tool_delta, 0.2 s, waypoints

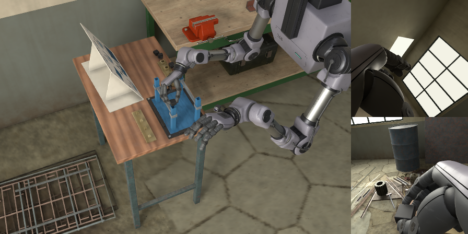R -2 1360 1249, 14 73 -67, -94 -11 -32, 21, tips 15 29 124, 22 65 125, 5 65 125, -12 43 56, -28 40 51. L 74 1039 780, -61 43 -67, 39 90 22, 96, tips 15 12 123, 26 -105 124, 5 -106 125, -16 -106 122, -40 -102 103. Base. Camera 1569, 1 76 65, 100 -1 0

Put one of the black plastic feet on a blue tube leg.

R496499504503503499486t504531487i499484495m500483493r500500500l500500500 L500501500 B500500500
